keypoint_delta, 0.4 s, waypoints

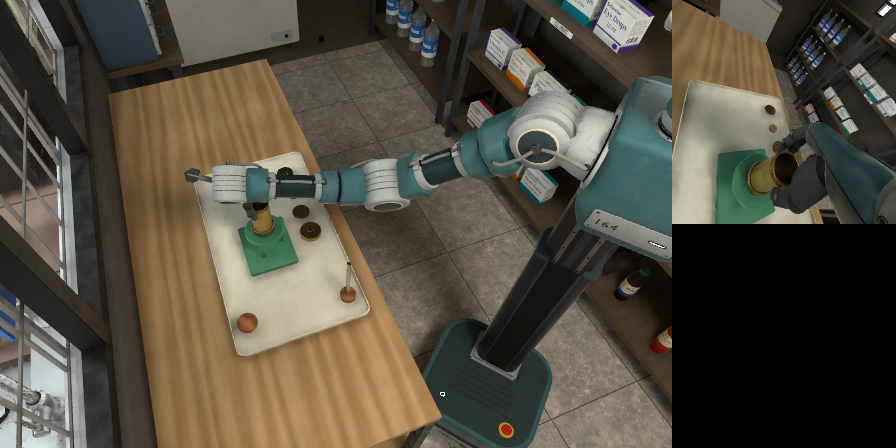R -198 893 715, -1 100 -1, 31 1 95, 46, tips 10 15 124, 25 75 125, 7 77 126, -10 43 56, -22 42 51. Base. Camera 1861, -1 81 59, 100 1 0

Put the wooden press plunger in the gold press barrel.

R500500500496500487505500513t505495500i499509500m500507500r500498506l500498504 B500500500
